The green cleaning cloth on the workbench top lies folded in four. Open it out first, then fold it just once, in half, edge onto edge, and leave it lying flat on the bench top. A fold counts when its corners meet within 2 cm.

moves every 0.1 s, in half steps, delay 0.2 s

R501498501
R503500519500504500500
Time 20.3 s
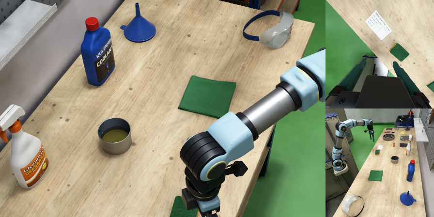C549 R502751380499600501466499594080e578677428

R509504546499510499500
R515506573499526499500
R516508590500542500492
R516510596500556500500
R516512593500564500493
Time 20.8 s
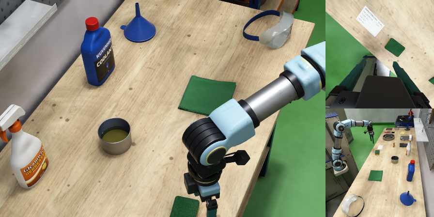C549 R504752392500600500479500598076e582674432

R516512590500568500500
R517512584500568500494
R514512579501568499500
R513510574501568499494
R513510572500568500500
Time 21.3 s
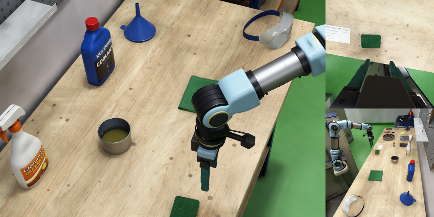C549 R508756416500600499539501592059e592669439

R513510572500566500493
R513512569501566499500
R512512567501568499494
R512512567500568500500
R513512569500568500494
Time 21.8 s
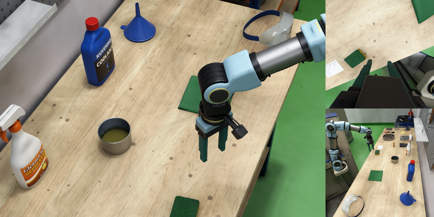C549 R512759435500600500586500551042e597668444

R513512569500566500500
R512512570500566500494
R512512570501568499500
R513514572501568499496
R513516574500568500500
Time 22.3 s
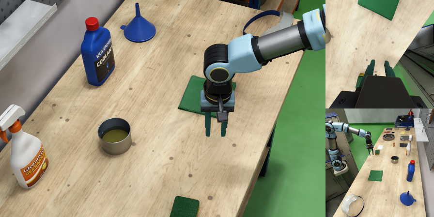C549 R515763454500600499599500489028e599667447

R514518579500568500500
R515522583501566499500
R515524589501566499500
R515528591501562501500
R515532589501554501500
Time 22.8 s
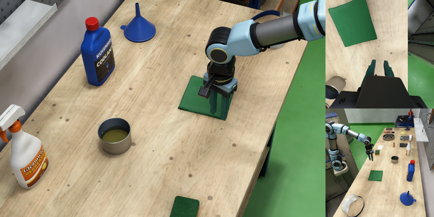C549 R519768475500600500573499432024e597667450

R516532577500538500500
R512534562500518500500
R508524541
R503512519
hold
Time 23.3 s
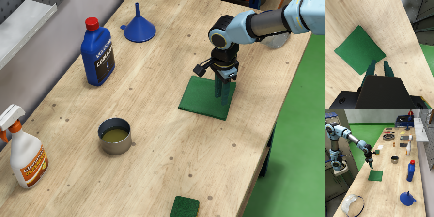C549 R522776495500600500545500411024e590670454

hold
hold
R500498500500502500500
R500504500
R495522497501502499500
R490538492501504499500
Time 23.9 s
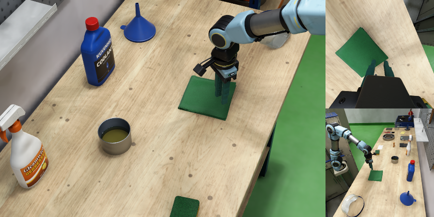C549 R522778497500600500544500410024e589670455

R493544493
R497536497500502500500
R499520499
hold
hold
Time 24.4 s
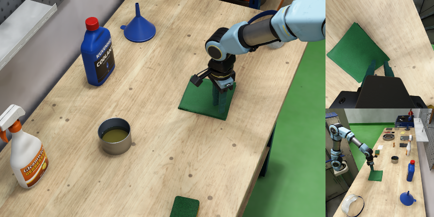C549 R521787496501600500542500409024e583672455

hold
hold
hold
R501498501
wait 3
R501502499
R501506499
R500508500
R501510501
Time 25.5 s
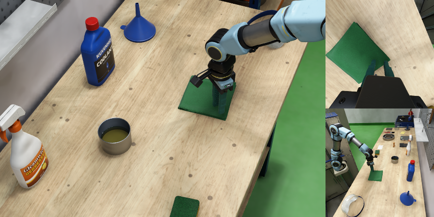C549 R521788496500600500542500409024e582673455

R503510500
R501510499
R500510500
R500510500
R500510500
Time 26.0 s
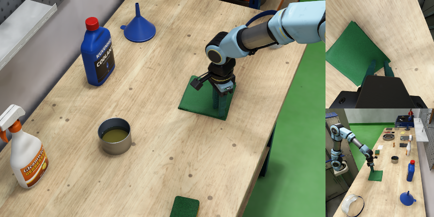C549 R521791496500600500542500409024e581673455

R500498500500500500497
hold
hold
hold
hold
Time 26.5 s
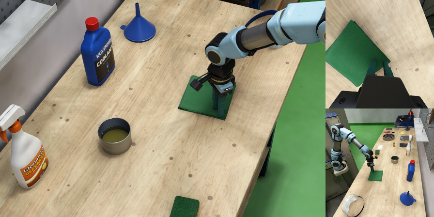C549 R521791496501600500542500409021e580674455

hold
R501500499
R504500496
R506500489
R510500481
R513500472
R518500463
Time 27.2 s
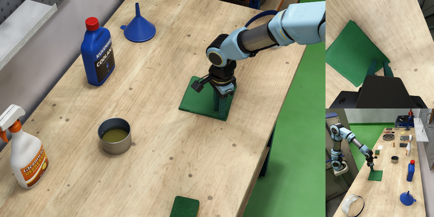C549 R522792494500600500542500409021e581673454

R522500456
R524500452
R524500449
R524500449
R522500450
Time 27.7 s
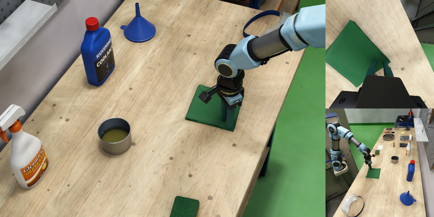C549 R527791483500600501542500409021e587670451

R524500452
R522500456
R518500463
R514500471
R510500481
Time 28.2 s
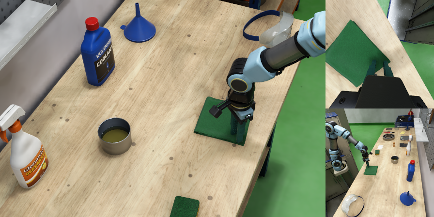C549 R532791471500600501542500409021e595668448

R506500489
hold
hold
R500500500
hold
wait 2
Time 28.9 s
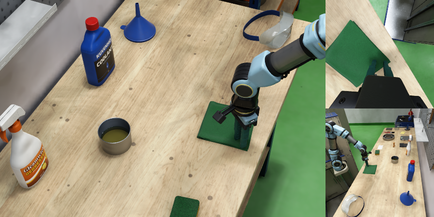C549 R534791467500600500542500409021e598667448

R500500503500500500494
hold
R500500503500500500490
R498500504500500500494
R498500504500500500495
hold
R500500503
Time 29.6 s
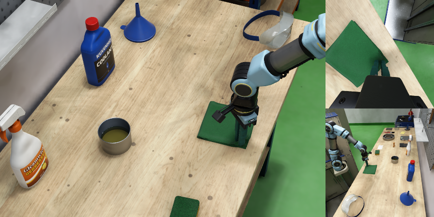C549 R534791467500600500542500409008e598667448

hold
R500500503
hold
R500498503
R498492504
R498486504
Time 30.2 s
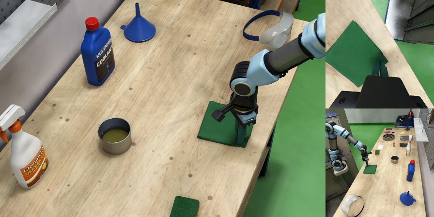C549 R534791468500600500542500409002e597667448

R497480505
R497480505
hold
hold
hold
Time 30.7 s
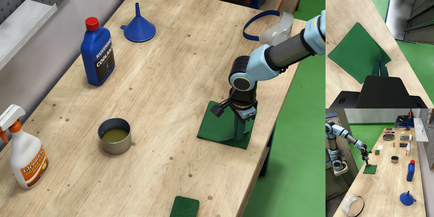C549 R533788469500600500542500409002e599667449

hold
R486474505500494500500
R468450512499482501500
R447444518500464503500
R432450523500448500500
R426464526500438500500
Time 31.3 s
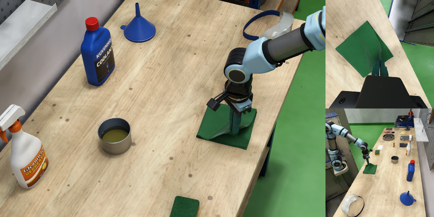C549 R528781471500600500551500414002e600667449

R425476527499432501500
R426486526499430501500
R428494525501432501500
R429500526501432501500
R429506526500430500500
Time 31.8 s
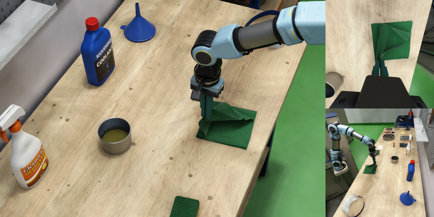C549 R508774478500600499591500458002e587671450

R426516526499430501500
R426524526500432503500
R429532526500438503500
R435540523500448500500
R448544520500466500500
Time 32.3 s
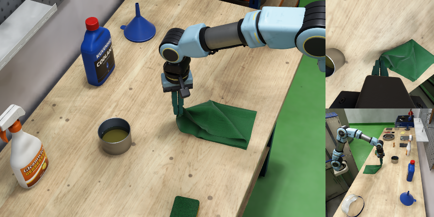C549 R488778485500600500598500520002e569680456

R461544514500480503500
R475538509
R486532505501498501509
R490516501
R493504498500500500505
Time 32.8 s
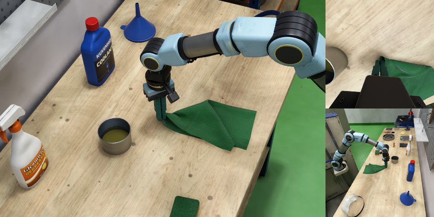C549 R477789489500600499591500542003e556690462

R495496497
R495496497
hold
hold
hold
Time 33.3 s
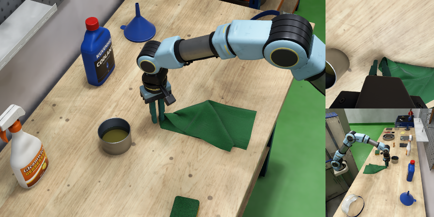C549 R475791489500600500590500543012e554692462

R499484499
R497468497
R507456493
R525452489500498500506
R548450481501494501500
R565454474500490500515
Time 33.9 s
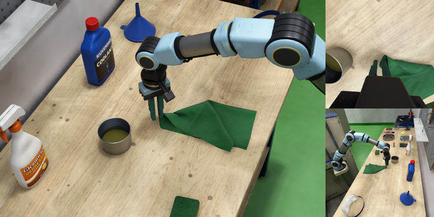C549 R475785488500600500591500543012e556691461

R578462470500488500500
R587474468500486500511
R590482465500486500500
R591486464499486499508
R592492465499484499500
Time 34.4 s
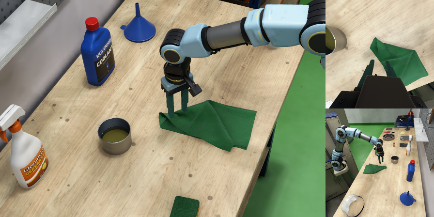C549 R493775481499600500586501551037e573677457

R591498467500486500500
R585502466501488499500
R578506470500492497500
R565512477499494499500
R551514481
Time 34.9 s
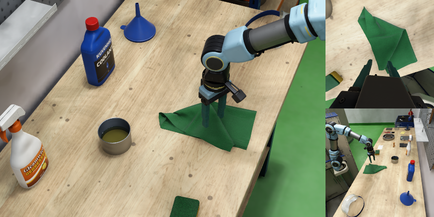C549 R517773471499600500579501561045e595668453

R529508487
R512502495
R504500499
hold
hold
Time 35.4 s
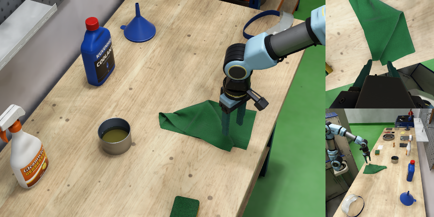C549 R528776467500600500577501564045e604666452

hold
R495514494501500499505
R491530487501500499507
R492540485
R493540490
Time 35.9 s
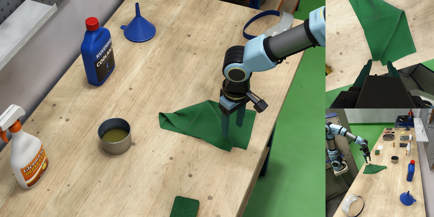C549 R527778466500600500577500564049e603666452

R496540493500502500500
R499536496
R500530497
R500524500
R500514500
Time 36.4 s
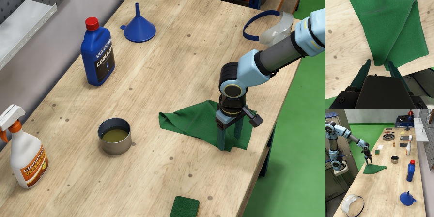C549 R526789464501600500578499563052e595668452

hold
hold
R501498501500500500474
R500498503500500500460
R498498504500500500460
R497498503500500500460
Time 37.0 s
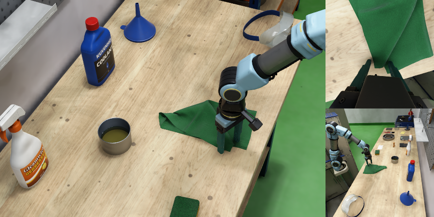C549 R526792464500600500578500563052e593669452

hold
hold
hold
R500498503
R498492504
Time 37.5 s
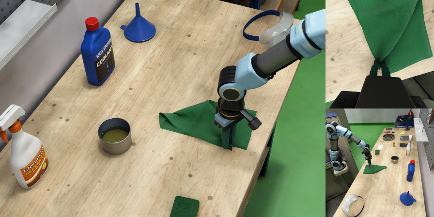C549 R525791464501600500578499563005e592669452

R498486504
R498478504
R497474505
R497482503
hold
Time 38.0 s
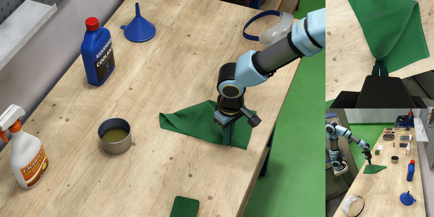C549 R525789465500600500578500563002e594668452

hold
hold
R481478512499498501500
R459458523500490503500
R443450535500474503500
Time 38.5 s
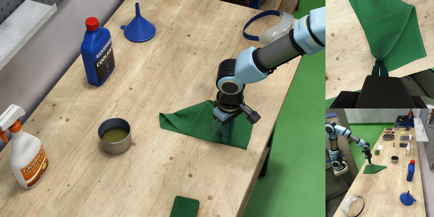C549 R524787465500600500578499563002e595668452

R440452544500456500500
R439456555500442500500
R442460561500434500500
R446466562501432501500
R453474561500430503500
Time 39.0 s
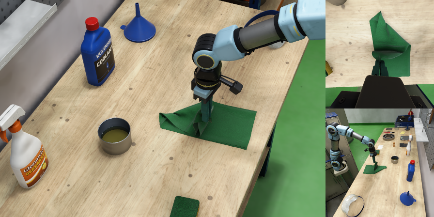C549 R510775475500600500555500583002e588670456

R459480562499430501500
R461484562500430500500
R464488565501430501500
R468492566501430501500
R472496568500430503500
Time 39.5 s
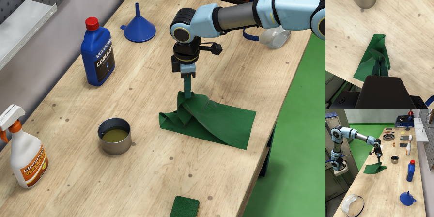C549 R496768494500600499487501599002e578676465

R475500568500430503500
R481506571501430501500
R485512573500430500500
R490520576500430500500
R497528578501432501500
